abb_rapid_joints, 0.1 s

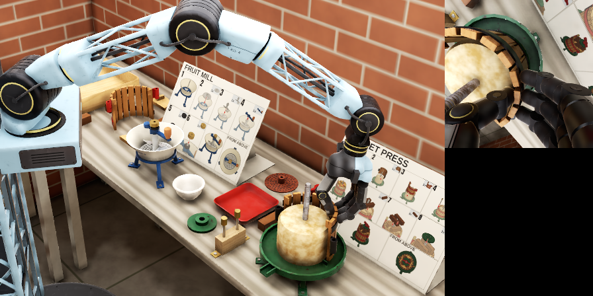R joints 24 60 8 64 -13 65 -4, 824 -293 191, -17 -3 -98, 98 -14 -16, 5, tips 0 -16 176, 30 10 178, 0 12 177, -30 6 176. Torso joints 594. Base. Camera 278 -1556 1218, 16 83 -53, 98 -18 0
MoveAbsJ [23.5,60.2,8.3,64.2,-13.3,65.3,-4.4], vmax, fine, tool0;
g_MoveTo 4.6;
Set_thumb [0.0,-15.7,175.7];
Set_index [30.3,9.5,177.7];
Set_middle [0.0,12.2,177.4];
Set_ring [-30.3,5.7,176.1];
Set_torso [593.5];
Set_base [0.0,0.0,0.0];

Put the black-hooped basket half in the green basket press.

MoveAbsJ [23.8,60.9,8.6,63.1,-13.0,66.3,-5.0], vmax, fine, tool0;
g_MoveTo 0.0;
Set_thumb [0.0,4.5,165.9];
Set_index [30.3,2.4,174.7];
Set_middle [0.0,-5.8,168.8];
Set_ring [-30.3,0.8,174.2];
